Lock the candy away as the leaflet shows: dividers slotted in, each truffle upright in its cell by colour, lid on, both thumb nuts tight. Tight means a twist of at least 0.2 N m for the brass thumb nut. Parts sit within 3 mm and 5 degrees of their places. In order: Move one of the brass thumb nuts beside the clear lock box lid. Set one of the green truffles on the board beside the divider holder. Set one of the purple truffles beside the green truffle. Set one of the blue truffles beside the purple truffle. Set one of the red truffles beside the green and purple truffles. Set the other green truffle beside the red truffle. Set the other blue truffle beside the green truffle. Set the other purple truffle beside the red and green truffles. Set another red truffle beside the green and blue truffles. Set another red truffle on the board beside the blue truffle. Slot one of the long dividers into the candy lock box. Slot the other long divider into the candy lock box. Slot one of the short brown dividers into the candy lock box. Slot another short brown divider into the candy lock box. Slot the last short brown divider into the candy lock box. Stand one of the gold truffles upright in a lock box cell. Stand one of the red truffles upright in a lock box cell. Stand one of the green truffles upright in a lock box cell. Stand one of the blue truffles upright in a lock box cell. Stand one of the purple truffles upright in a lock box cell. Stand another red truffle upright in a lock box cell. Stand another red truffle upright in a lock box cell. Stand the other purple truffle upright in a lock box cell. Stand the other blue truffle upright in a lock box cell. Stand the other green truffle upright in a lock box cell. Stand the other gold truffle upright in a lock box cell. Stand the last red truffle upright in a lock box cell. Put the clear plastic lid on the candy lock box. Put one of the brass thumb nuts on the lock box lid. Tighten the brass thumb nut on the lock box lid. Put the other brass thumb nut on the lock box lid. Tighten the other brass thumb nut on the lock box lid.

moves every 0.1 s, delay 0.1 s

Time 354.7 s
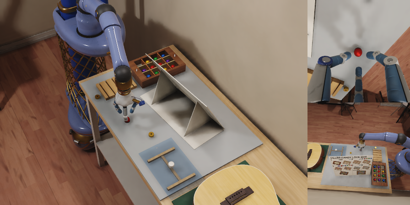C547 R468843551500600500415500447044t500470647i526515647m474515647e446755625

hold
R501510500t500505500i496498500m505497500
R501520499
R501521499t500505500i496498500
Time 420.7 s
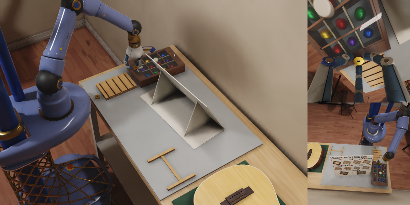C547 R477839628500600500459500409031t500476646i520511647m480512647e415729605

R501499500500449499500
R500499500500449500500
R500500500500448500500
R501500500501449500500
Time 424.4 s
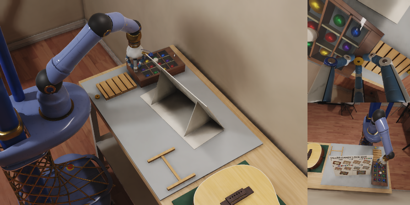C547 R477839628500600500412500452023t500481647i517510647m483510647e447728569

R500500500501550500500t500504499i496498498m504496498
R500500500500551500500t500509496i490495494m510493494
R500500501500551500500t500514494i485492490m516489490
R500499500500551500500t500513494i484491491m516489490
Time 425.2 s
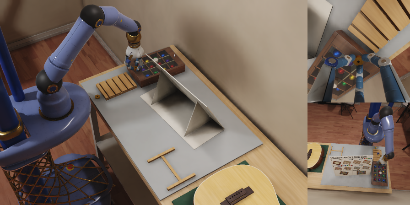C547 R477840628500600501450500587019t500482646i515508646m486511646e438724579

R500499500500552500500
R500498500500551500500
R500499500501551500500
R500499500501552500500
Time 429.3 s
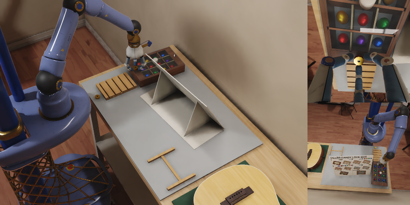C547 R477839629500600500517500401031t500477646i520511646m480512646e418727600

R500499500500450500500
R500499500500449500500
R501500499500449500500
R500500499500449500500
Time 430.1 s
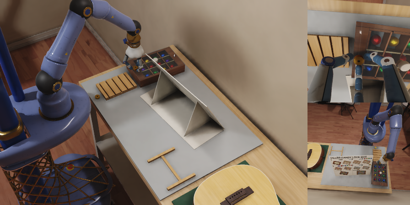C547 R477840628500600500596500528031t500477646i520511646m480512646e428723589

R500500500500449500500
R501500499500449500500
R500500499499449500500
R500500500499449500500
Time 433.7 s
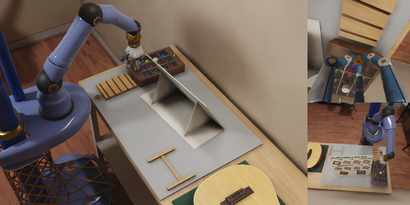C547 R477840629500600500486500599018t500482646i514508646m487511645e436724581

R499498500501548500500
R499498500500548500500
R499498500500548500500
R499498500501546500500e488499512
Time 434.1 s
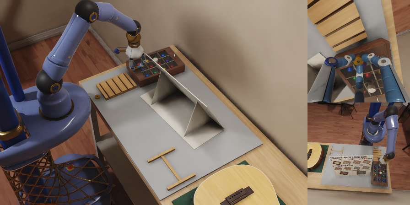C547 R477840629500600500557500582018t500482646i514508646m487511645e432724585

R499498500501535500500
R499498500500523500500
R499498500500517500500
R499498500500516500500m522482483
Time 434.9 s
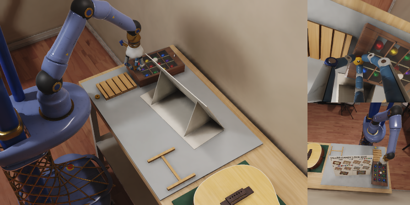C547 R477840629500600500596500528018t500482646i514508646m487510645e428724590

R499498500500516500500
R499498500500516500500i477484483m521481483
R499498500500516500500
R499498499500516500500
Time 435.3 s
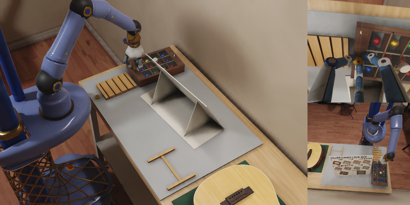C547 R477840629500600500600500503018t500482646i515508646m487510645e426724592

R499498499500517500500
R499498500500517500500
R499498500500516500500
R499498499500516500500
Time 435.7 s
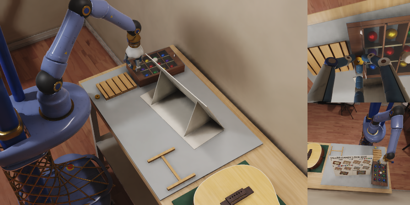C547 R477840629500600500598500481018t500482646i515508646m487510645e425724593

R499498499500516500500
R499498500500517500500
R499498500500517500500
R499498500500516499500
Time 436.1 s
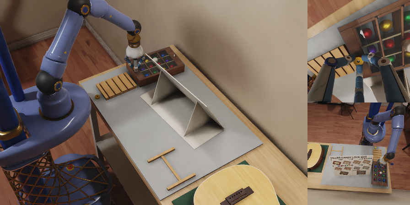C547 R477840629500600500590500456018t500482646i515508646m487510645e424725594

R499498500500516499500
R499498500500516500500
R499498500500516500500
R499498500500517500500
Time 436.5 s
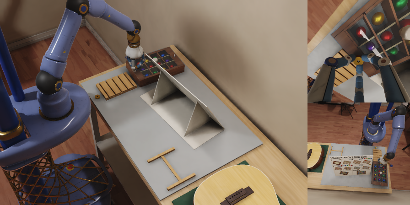C547 R477840629500600500576500435018t500482646i515508646m487510645e422725596

R499498500500517500500
R500498500500516500500
R500498499500516500500
R500498499500517500500i478484483m521482484
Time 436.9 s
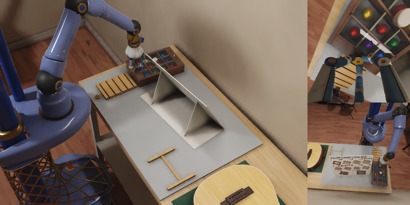C547 R476840629500600500557500418018t500482646i515508646m487510645e421726598

R500498500500516500500
R500498500500516500500
R500498500500517500500t500522487
R500498500500517500500
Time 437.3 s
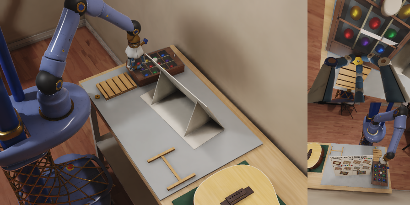C547 R476840629500600500532500405018t500482646i515507645m487510645e419726600

R500498500500516500500
R500498500500516500500
R500498500500517500500
R500498500500516500500
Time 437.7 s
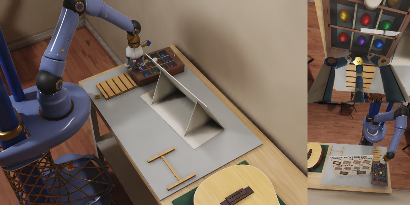C547 R476840629500600501506501400018t500482646i515507645m487510645e418727601

R500498500500516500500
R500498500500517500500
R500498500500517500500i478484484m520481484
R500498500500516500500
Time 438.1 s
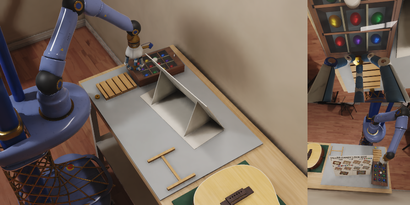C547 R476840629500600501484501401018t500482646i515507645m487510645e417728602

R500498500500516500500
R500498500500516500500
R500498500499517500500
R500498500499517500500
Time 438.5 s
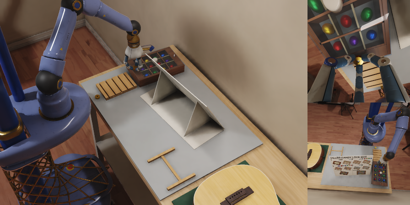C547 R476840629500600500457500410018t500482646i515507645m487510645e415729605

R500498500500516500500
R501498500500515500500
R501498500500510500500
hold
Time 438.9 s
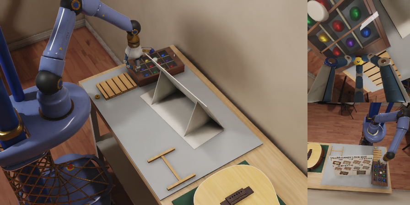C547 R476840629500600500440500420018t500482646i515507645m487510645e414730606

hold
Rt500517491i483488489m516487489
Rt500506497i494496497m505495497
Rt500499500i501500500m499500500
Rt500499500i501500500m499500500
Rt500498500i501500500m499500500
Rt500498500i502500500m499500500
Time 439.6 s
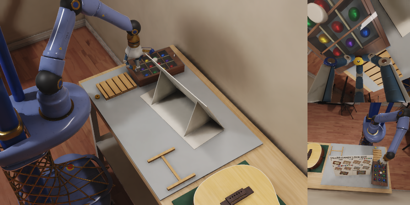C547 R476840629500600500438500421022t500480646i516509646m485512646e413730606

Rt500497499i502501499m498500499
Rt500499500
hold
hold
R499500500500496500500
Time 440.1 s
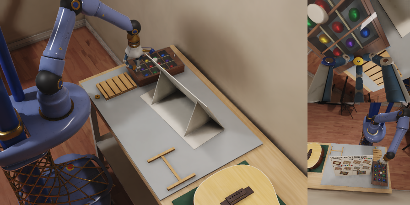C547 R477839629500600500439500421027t500478646i518510645m482512645e413730606

R499500500500479500500t500499500i502501501m499500501
R500500500500461500500i502502501m498500501
R501499499500453500500t500498501m498500501
R501499499500452500500
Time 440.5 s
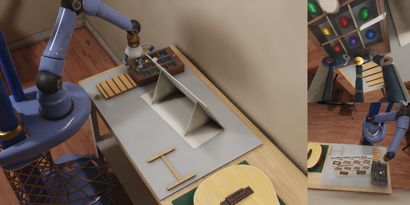C547 R476840629500600500466500406028t500478646i519510646m481512646e415729604

R500499500500452500500m498500500
R500500500501451500500
R500500500501452500500
R500499500500452500500
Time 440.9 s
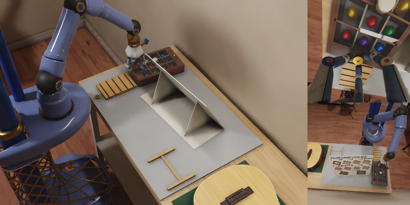C547 R476840629500600500539500408031t500476647i520511646m480512646e420726599

R500500500500452499500
R500500500500451500500
R500499499500451500500
R500499499500452500500
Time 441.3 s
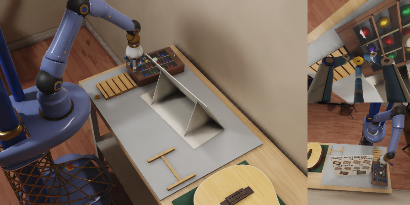C547 R476840629500600500591500459031t500476647i520511646m479512646e424724594

R500500500500452500500
R501500500500455500500
R500500500500472500500
hold
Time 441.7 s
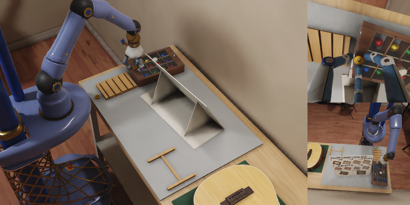C547 R476840629500600500595500530031t500476647i520511646m479512646e428724589

hold
hold
Rt500503500i498499501m502499501
R499499501500500500500t500506500i497498501m504498501
Ri496498500m504498500
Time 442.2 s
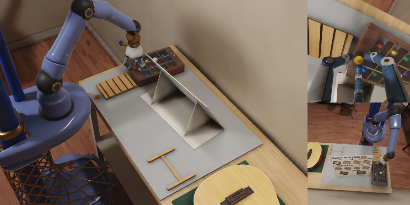C547 R476840629500600500593500538031t500477647i520511646m479512646e428724589

R499500501500501500500t500506500i495497500m505497500
R500500500500507500500t500501500i499499500m506497500
R500500500500514500500
R500500500500517500500t500509496i488494494m510494495
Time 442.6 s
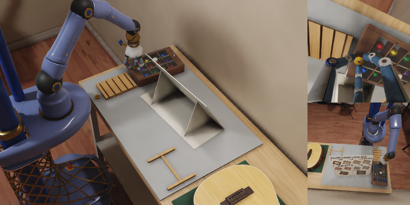C547 R476839629500600500595500531023t500481647i518510648m484510648e427724590

R500500500500517500500t500518491i478489487m518488487
R499500500500517500500t500519490i476488485m520487485
R500500500500517500500t500517492i479489488m517487488
R500499500500517500500t500516492m516486489
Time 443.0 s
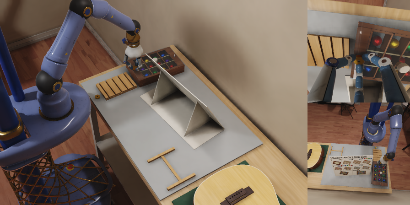C547 R476840629500600500600500508019t500483646i516509646m487510646e426724591

R500499500500517500500
R500499500500517500500m515485489
R500499500500517500500
R499499500500517500500t500518490i477489486m518483486
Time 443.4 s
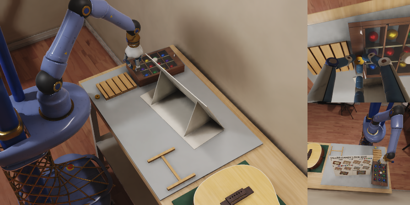C547 R476840629500600500598500479019t500483646i516508646m487510646e425724593

R499499500500517500500t500520489i474488484m520481484
R500499500500517500500t500522488i472486482m522480482
R500499500500517500500i472486481m522479482
R500499500500517500500
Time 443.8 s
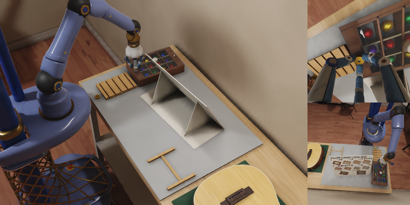C547 R476840629500600500590500457018t500483646i516508646m487511646e424724594

R500499501500516500500i472487482m521479482
R500499501500513500500
R500499500500508500500i471488482m520477482
R500499500500506500500
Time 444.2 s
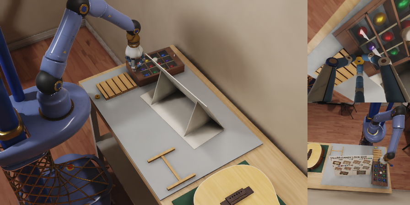C547 R476840629500600500578500437018t500483646i516507646m487511646e422725596

R500499501500506499500
R500499501500506499500
R500499501500506500500t501522488i471489482m519476482
R500499500500507500500
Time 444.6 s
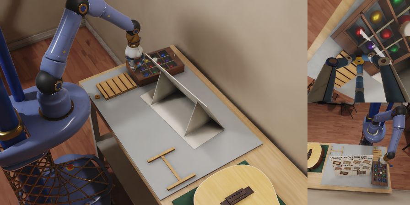C547 R476840629500600500572500431018t500483646i516507646m487511646e422725596

R500499500500507500500t501522488m519475482
R500499500500506500500
R500499500500506500500t501522488i470490482m518474482
R500499500500506500500
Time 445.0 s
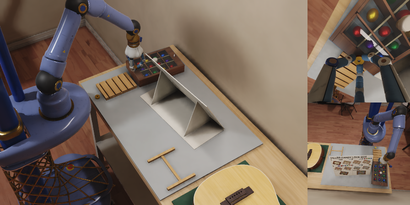C547 R476840629500600500567500425018t500483646i517507646m487511646e421725597

R500499500500507500500
R501499500500507500500
R501499499500506500500t501521488i470489481m523490486
R500500497500506500500t500519489i473484481m520504492
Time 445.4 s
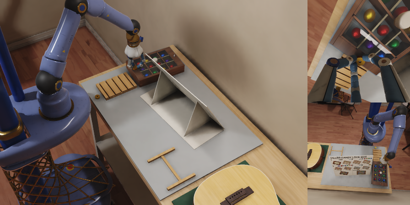C547 R476840630500600501560500420013t500487645i513511646m491490638e421725597

R498500497500506500500e496501504
R498500497499506500500
R499500497499507500500
R499500497500511500500
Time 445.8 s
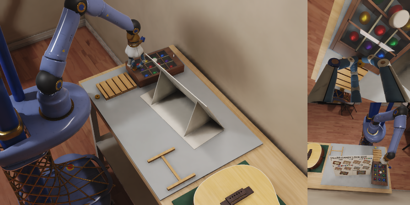C547 R476839630500600501552500415010t500490644i511511646m490491639e420726599

R498500497500515500500t500515491i475484481
R498501497499516501500t500512493m520502490
R498501497499517501500t500512493
R498501497499517500500i476484482
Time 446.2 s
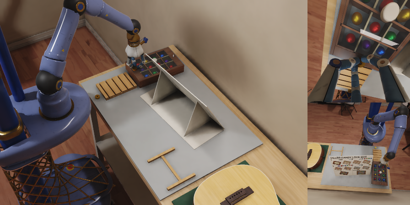C547 R477839630500600501534501406005t500495642i511508646m491492640e419726600

R497502497499517500500t500509494i478488484m520502490
R497503497500517501500t500505497i483491489m516504494
R497503498500517501500t500503499i484493491m514505496
R497503498499517501500t500504498i483493490m515504495
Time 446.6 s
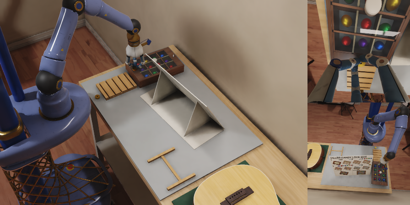C547 R477839630501600501509501400003t500496641i512504644m490493640e417727601

R497503498499517501500t500506497i481493489m517503494
R497503498499517501500t500507496i480493488m517502493
R497503499499517501500i478493487m518501492
R497504499499517501500t500508495m519501491
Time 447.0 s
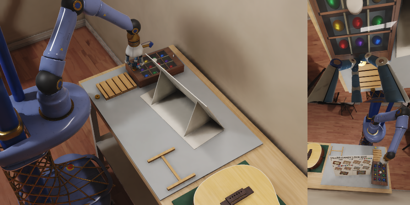C547 R477839630501600501483501402003t500496642i513501645m490494641e415728603

R496504498500517501500t500509495i477493486m520500491
R496504498500517501500i476493485m520500490
R496504498499517501500t500510494i475494484m521499489
R496504498499517501500i475494484m522498488
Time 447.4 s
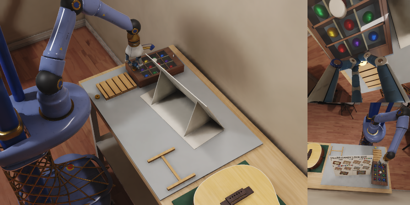C547 R477839630501600501455502411002t500497641i512498644m490495641e414729605

R496504498499516501500
R496504498499510502500i475495484
hold
hold
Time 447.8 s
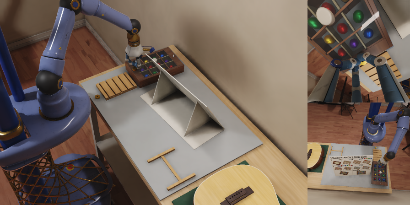C547 R477839630501600501439501421001t500497641i511496643m490494641e413730606

R500500500500500500500
hold
Rt500510493i475495484m523498487
R498500499
R500500500500500500500t500510494
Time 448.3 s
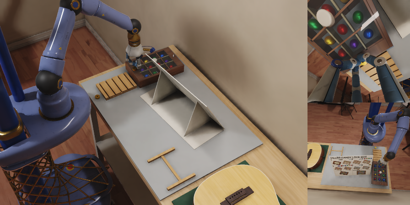C547 R477838630501600501439501421000t500498641i510497643m490495641e413730606

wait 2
Ri476494484m522497487
Rt500509493i478493484m521496487
Rt500505495i481496487m517498490
Rt500491501i496504497m503506499
Rt500477505i512514503m487515505
Rt500475505i517517504m481518506
Rt500476505i516516505m483516506
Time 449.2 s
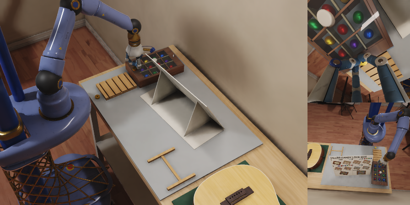C547 R478839630501600501439501421005t500494641i512499643m488497641e413730606

Rt500489502i514513504m491510503
Ri504506501m498505501
Ri499502500
Ri497500499m501500499
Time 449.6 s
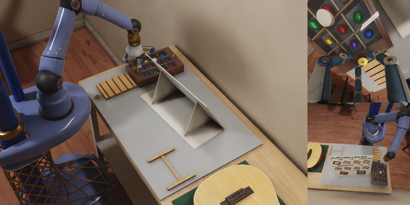C547 R477839630501600501439501421046t500471646i528515647m473515647e413730606

Rt500501500i498498500
R498497499m501499500
R495494498499500501500i499499500
R496494498m501500500
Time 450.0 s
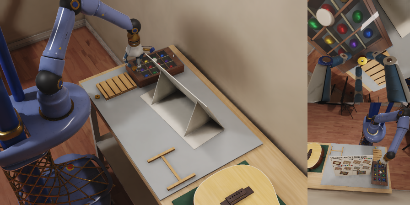C547 R476837629500600500439501421043t500471646i526515647m474514647e412729606

R498497500i499499500
Rm501500500
hold
hold
R500500497t500503501i497499500m503498500
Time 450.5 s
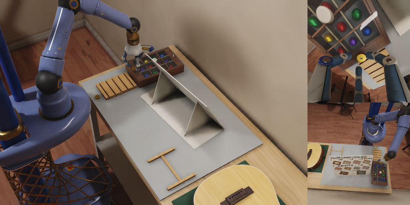C547 R476837629500600500439500421041t500471646i525514647m475514647e412729606

R499500494t500502499i495498498m504497498
Rt500510496i486492494m514492494
R500499498500496500500t500503499i496498499m503498499
R500500499500479500500t500509497i490494496m510495496
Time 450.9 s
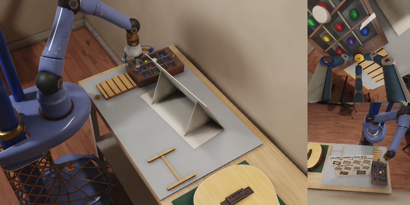C547 R476836628500600500441500419023t500478644i515509644m484509643e412728605

R500500500500460500500t500496502i506504503m494504503
R501499500500451500500
R500499500500450500500m493504503
R500499499501450500500t500498501
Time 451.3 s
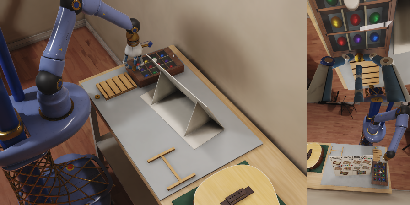C547 R476837628500600500495500400031t500476646i519511646m480512646e415726601

R500500499500451500500
R500500500500451499500
R501500500500450500500
R500499499500450500500
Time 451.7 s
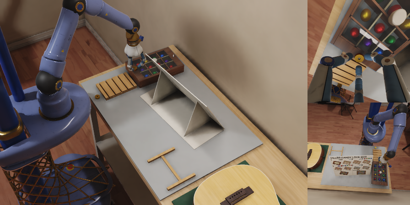C547 R475837628500600500566500425034t500475646i521513646m479512646e419723596

R501499500500454500500
R500500500500472500500
R500500500500491500500
hold
